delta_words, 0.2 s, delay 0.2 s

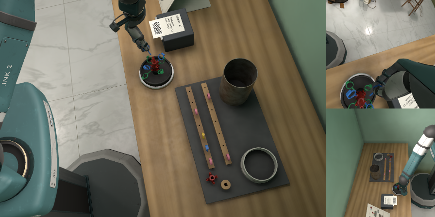R -127 831 540, 39 81 -44, -48 59 65, 0, tips 15 42 124, 24 53 126, 6 53 125. Base. Camera 945, -8 93 36, 100 8 0

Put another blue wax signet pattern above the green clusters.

R left 4 down 12 near 7 tipnear 1 ccw 1t500504499i499496499m500497499 B500500500
